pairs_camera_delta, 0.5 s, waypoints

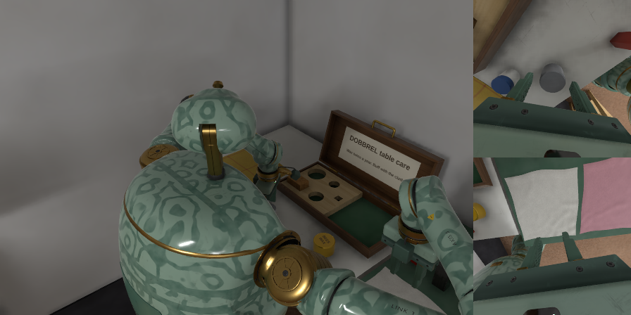R 358 248 861, 8 83 55, 63 39 -67, 40. L 104 158 1322, 6 83 56, -39 53 -75, 73. Base. Camera 923, -7 -83 -56

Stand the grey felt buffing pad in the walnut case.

R: position x=+0 y=+0 z=+0 | L: position x=+0 y=+14 z=+9 rotation rx=+0.0 ry=+0.1 rz=-0.2 grip=-32 | base forward=+0 left=+0 turn_left=+0.0
